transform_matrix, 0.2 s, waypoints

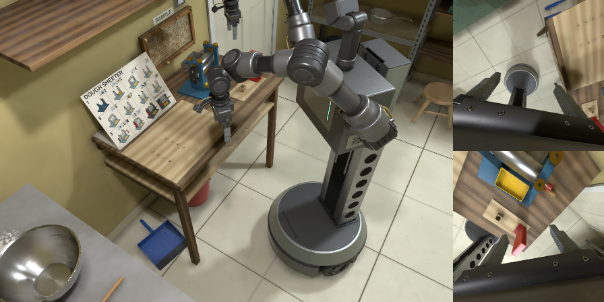R 241 -708 277, 0 -2 -100, -3 -100 2, 84. L 529 8 327, 0 0 -100, 0 -100 0, 110. Base. Camera 772 918 1213, -18 -66 -73, -95 32 -5
right matrix: 1.000 -0.028 0.004 0.241 -0.028 -0.999 -0.016 -0.708 0.005 0.016 -1.000 0.277; gripper: 0.084
left matrix: 1.000 0.000 -0.003 0.529 0.000 -1.000 0.000 0.008 -0.003 0.000 -1.000 0.327; gripper: 0.110
base: 0.000 0.000 0.000

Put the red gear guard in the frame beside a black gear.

right matrix: 0.804 0.594 -0.003 0.137 0.594 -0.804 -0.001 -0.642 -0.003 -0.001 -1.000 0.220
left matrix: 1.000 0.000 0.000 0.528 0.000 -1.000 0.000 0.007 0.000 0.000 -1.000 0.328
base: 0.000 0.000 -0.001
